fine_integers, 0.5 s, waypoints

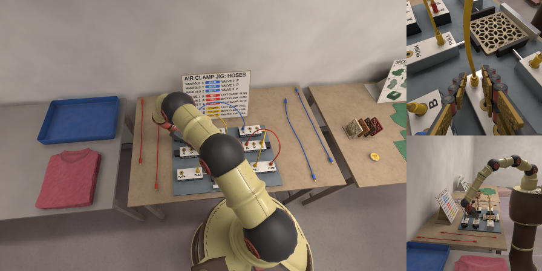R 567 51 90, -44 -59 -68, -81 58 1, 28. Base. Camera 47 175 1108, 49 -15 -86, -29 -96 0
56711,5123,8983,10796,-20994,4628,2774,0,0,0

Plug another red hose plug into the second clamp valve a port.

62527,16213,21695,14880,-20508,5152,2774,3,4,-3
